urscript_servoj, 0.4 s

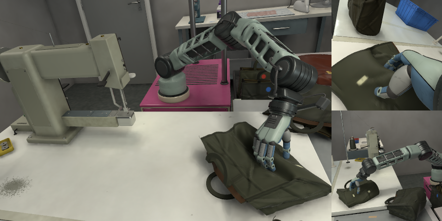R joints 122 -59 126 56 13 55 77, 1018 363 825, 17 16 -97, 71 -71 0, 47, tips 12 9 104, 18 69 104, 4 68 104, -11 66 102, -23 67 92. Camera 1504 239 1265, -83 -25 -50, -21 97 -13
servoj([2.1359, -1.0384, 2.2047, 0.9803, 0.2290, 0.9662, 1.3362])
rq_move(107)
set_thumb([0.012, 0.009, 0.104])
set_index([0.018, 0.069, 0.104])
set_middle([0.004, 0.068, 0.104])
set_ring([-0.011, 0.066, 0.102])
set_little([-0.023, 0.067, 0.092])

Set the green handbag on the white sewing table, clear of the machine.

servoj([2.1415, -1.0282, 2.1974, 0.9562, 0.2309, 0.9948, 1.3267])
rq_move(0)
set_thumb([0.012, -0.009, 0.102])
set_index([0.018, 0.082, 0.105])
set_middle([0.004, 0.089, 0.103])
set_ring([-0.010, 0.088, 0.100])
set_little([-0.023, 0.081, 0.089])
